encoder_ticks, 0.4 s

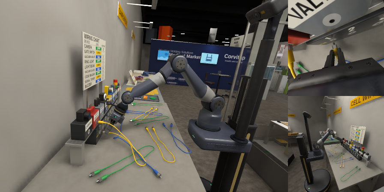R joints -12 57 66 13 30 7, 701 166 54, 44 21 -88, -1 -97 -23, 12. Torso joints 530. Base. Camera 529 899 474, -2 -97 -26, -100 0 9
1907,2698,2795,2192,2384,2125,12,530,0,0,2048

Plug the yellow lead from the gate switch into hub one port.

1911,2712,2762,2189,2403,2127,0,530,0,0,2048
